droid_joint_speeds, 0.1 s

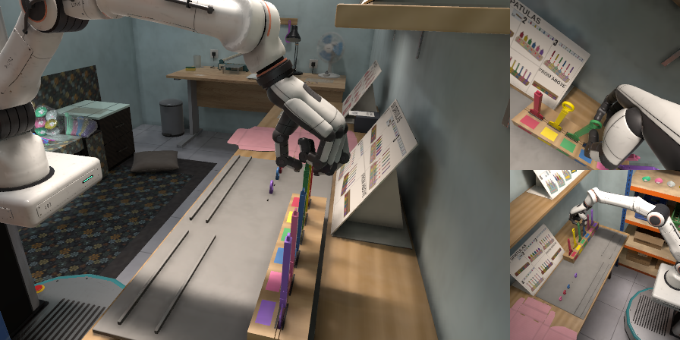R joints 9 38 60 -8 58 -25, 834 -77 1022, -7 3 -100, 100 -2 -8, 8, tips 24 46 155, 25 88 157, 9 63 100, -14 57 90, -31 55 83. Torso joints 472. Base. Camera 864 -710 1315, -19 89 -42, 98 22 3

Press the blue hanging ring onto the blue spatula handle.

[0.00, 0.00, 0.00, 0.00, 0.00, 0.00, 0.94, 0.000, 0.000, 0.000, 0.000, 0.000, 0.000, 0.000, -0.002, 0.017, 0.000, -0.003, 0.012, 0.000, 0.000, 0.000, 0.000, 0.000, 0.000, 0.00]
